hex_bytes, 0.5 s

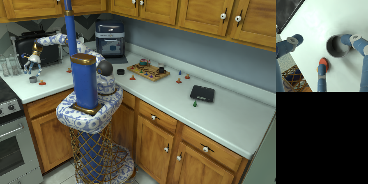R -817 711 1474, -22 85 -47, 37 52 77, 78, tips 0 -47 147, 40 24 147, -41 24 147. Base. Camera 795, 2 50 87, 100 -4 0

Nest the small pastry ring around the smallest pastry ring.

8868B493A800800800744800800800800800800800800800800800800
